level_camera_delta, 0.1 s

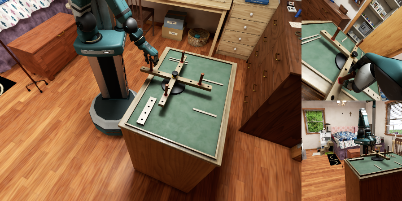R -3 629 757, -1 100 -2, 89 0 -46, 16, tips 16 25 124, 15 68 125, 6 44 68. Base. Camera 767, -1 79 61, 100 1 0

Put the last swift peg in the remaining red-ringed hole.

R500499500500500500499t500500500i500500500m500499504 B500500500
